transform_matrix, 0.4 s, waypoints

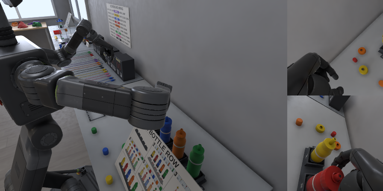R 459 -277 163, 0 0 -100, 65 76 0, 52, tips 15 12 124, 24 80 125, 6 79 125, -10 43 56, -22 42 51. L 451 117 351, 0 0 -100, -91 42 0, 8, tips 15 -30 125, 15 -63 126, 6 -43 75, -10 -40 66, -22 -39 59. Base. Camera -64 -742 732, 57 60 -56, 72 -69 -1
right matrix: -0.763 0.646 -0.003 0.459 0.646 0.763 -0.002 -0.277 0.001 -0.003 -1.000 0.163; gripper: 0.052; thumb: 0.015 0.012 0.124; index: 0.024 0.080 0.125; middle: 0.006 0.079 0.125; ring: -0.010 0.043 0.056; little: -0.022 0.042 0.051
left matrix: -0.424 -0.906 -0.001 0.451 -0.906 0.424 0.000 0.117 0.001 0.001 -1.000 0.351; gripper: 0.008; thumb: 0.015 -0.030 0.125; index: 0.015 -0.063 0.126; middle: 0.006 -0.043 0.075; ring: -0.010 -0.040 0.066; little: -0.022 -0.039 0.059
base: 0.000 0.000 0.000

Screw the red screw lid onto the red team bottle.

right matrix: -0.966 0.258 -0.003 0.459 0.258 0.966 -0.006 -0.277 0.001 -0.006 -1.000 0.163; gripper: 0.064; thumb: 0.015 0.008 0.124; index: 0.023 0.086 0.125; middle: 0.006 0.087 0.125; ring: -0.010 0.040 0.061; little: -0.022 0.041 0.055
left matrix: -0.424 -0.906 -0.002 0.451 -0.906 0.424 -0.001 0.117 0.001 0.002 -1.000 0.351; index: 0.016 -0.063 0.126; middle: 0.006 -0.043 0.074; little: -0.021 -0.039 0.060
